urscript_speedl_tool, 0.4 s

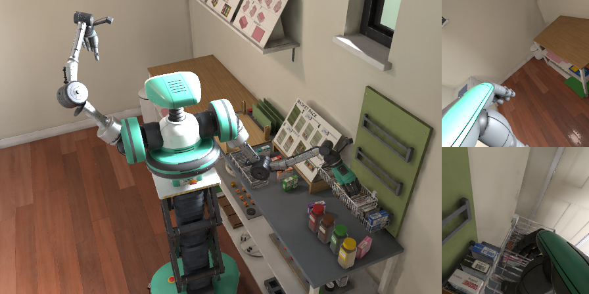R 534 1243 1343, 37 92 15, 38 0 -93, 46, tips 15 15 124, 21 76 125, 4 76 125, -12 77 122, -27 85 110. L -600 750 1750, 0 100 0, 32 0 -95, 96, tips 15 12 123, 21 -106 124, 4 -106 125, -13 -107 122, -28 -104 102. Base. Camera 1543, -2 60 80, 100 4 0

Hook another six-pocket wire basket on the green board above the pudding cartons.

speedl(in_tool([0.197, -0.043, 0.025, 0.00, 0.00, 0.00]), a=5) # right
rq_move(171) # right
set_thumb([0.000, 0.000, 0.000]) # right
set_index([0.000, 0.000, 0.000]) # right
set_middle([0.000, 0.000, 0.000]) # right
set_ring([0.000, 0.000, 0.000]) # right
set_little([0.000, 0.000, 0.000]) # right
speedl(in_tool([0.000, 0.000, 0.000, 0.00, 0.00, 0.00]), a=5) # left
rq_move(0) # left
set_thumb([0.000, 0.000, 0.000]) # left
set_index([0.000, 0.000, 0.000]) # left
set_middle([0.000, 0.000, 0.000]) # left
set_ring([0.000, 0.000, 0.000]) # left
set_little([0.000, 0.000, 0.000]) # left
set_base([0.000, 0.000, 0.000])
